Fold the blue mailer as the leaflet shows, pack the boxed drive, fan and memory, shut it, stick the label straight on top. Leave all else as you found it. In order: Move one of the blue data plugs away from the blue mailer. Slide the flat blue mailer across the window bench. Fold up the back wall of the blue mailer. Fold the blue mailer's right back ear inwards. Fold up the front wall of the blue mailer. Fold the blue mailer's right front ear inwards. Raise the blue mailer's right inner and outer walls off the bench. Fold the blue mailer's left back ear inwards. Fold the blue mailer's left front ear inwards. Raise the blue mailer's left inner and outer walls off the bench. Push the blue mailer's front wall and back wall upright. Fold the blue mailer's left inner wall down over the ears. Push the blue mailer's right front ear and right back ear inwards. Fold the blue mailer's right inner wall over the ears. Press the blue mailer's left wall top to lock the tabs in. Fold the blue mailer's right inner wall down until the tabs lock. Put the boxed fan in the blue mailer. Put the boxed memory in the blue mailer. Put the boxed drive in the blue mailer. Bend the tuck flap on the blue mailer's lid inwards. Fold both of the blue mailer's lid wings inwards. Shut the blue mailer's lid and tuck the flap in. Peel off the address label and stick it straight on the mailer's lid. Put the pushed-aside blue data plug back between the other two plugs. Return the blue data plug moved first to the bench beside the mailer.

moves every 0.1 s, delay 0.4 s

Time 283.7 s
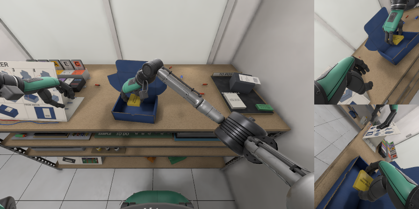C547 R473599350502598521401500511056t515510624i524581625m506581625r490542556l478542551e559573291 L411579329505599513467514407031t515476624i521431625m504430625r488430622l472428610e405592241 E500542

R500512500
R500524500
R500534500
R500536500
R500535500
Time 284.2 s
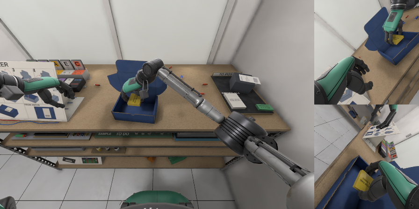C547 R473599351502598521401500511056t515510624i524581625m506581625r490542556l478542551e559573291 L411579329505599513467514407031t515476624i521431625m504430625r488430622l472428610e405592241 E500542

R500531500
R500523500
R500515499
R500508499
R500503500
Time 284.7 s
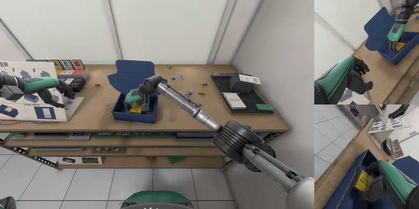C547 R473617351502598521401500511056t515510624i524581625m506581625r490542556l478542551e558578287 L411579329505599513467514407031t515476624i521431625m504430625r488430622l472428610e405592241 E500542

hold
hold
Rt500508500i500496500m500496500
R500500500t499500500i500500501m500499500
R501499500t500499500i500501500m500501500
R501497500t500499500i500501500m500502500
